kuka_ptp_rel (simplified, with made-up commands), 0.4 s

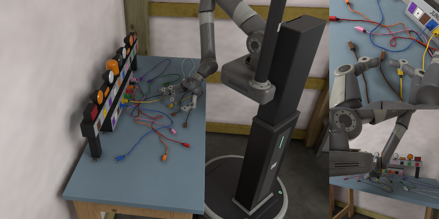R joints 0 55 20 146 -41 -51 59, 287 313 892, -1 78 -63, 98 13 16, 21, tips 0 -23 158, 30 125 157, 0 21 160, -30 125 157. Torso joints 860. Base. Camera -620 1119 1778, 63 -50 -60, -62 -78 0

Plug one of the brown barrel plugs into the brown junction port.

PTP_REL {A1 -1.70, A2 2.05, A3 -0.03, A4 -4.27, A5 -6.77, A6 4.00, A7 1.91}
GRIP(21.4)
SET_thumb({thumb_x 0.0, thumb_y -1.1, thumb_z -0.1})
